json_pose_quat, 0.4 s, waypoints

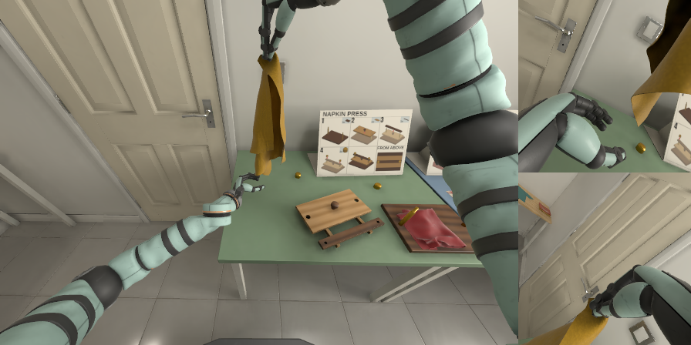R 546 -17 522, 24 24 -94, 66 67 34, 0, tips 12 37 105, 20 39 105, 5 47 106. L 589 1 131, 40 -87 -28, -91 -42 0, 34, tips 13 -16 105, 20 -63 105, 6 -63 106. Base. Head 0 34. Camera 151 0 572, 74 0 -67, 0 -100 0
{"right": {"position": [0.546, -0.017, 0.522], "rotation": [0.066, 0.376, 0.910, 0.161], "gripper": 0.000, "thumb": [0.012, 0.037, 0.105], "index": [0.020, 0.039, 0.105], "middle": [0.005, 0.047, 0.106]}, "left": {"position": [0.589, 0.001, 0.131], "rotation": [0.324, 0.675, -0.430, 0.504], "gripper": 0.034, "thumb": [0.013, -0.016, 0.105], "index": [0.020, -0.063, 0.105], "middle": [0.006, -0.063, 0.106]}, "base": [0.000, 0.000, 0.000], "head": [0.001, 0.599]}

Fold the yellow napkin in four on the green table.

{"right": {"rotation": [0.066, 0.378, 0.909, 0.160], "thumb": [0.014, 0.049, 0.101], "index": [0.019, 0.036, 0.104], "middle": [0.005, 0.042, 0.104]}, "left": {"position": [0.595, -0.012, 0.139], "thumb": [0.012, -0.017, 0.105], "middle": [0.005, -0.062, 0.106]}, "base": [-0.001, -0.001, 0.000], "head": [0.001, 0.596]}
